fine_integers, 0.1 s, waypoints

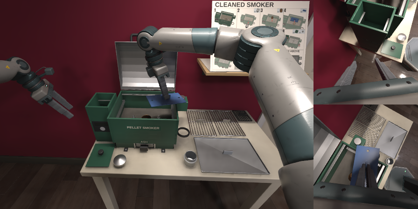R 679 -246 261, -3 -28 -96, -100 0 3, 5. L 813 206 180, 7 -42 -91, -98 -17 0, 70. Base. Head -18 34. Camera 141 -27 607, 79 -25 -56, -31 -95 0
67851,-24594,26082,20579,-20547,2634,543,81276,20563,17958,21603,-18145,4819,7041,0,0,0,-3127,5942

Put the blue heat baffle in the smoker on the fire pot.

71001,-19280,23672,17933,-22381,2797,48,81257,20529,18002,21597,-18191,4800,7041,-52,-60,0,-3099,5940
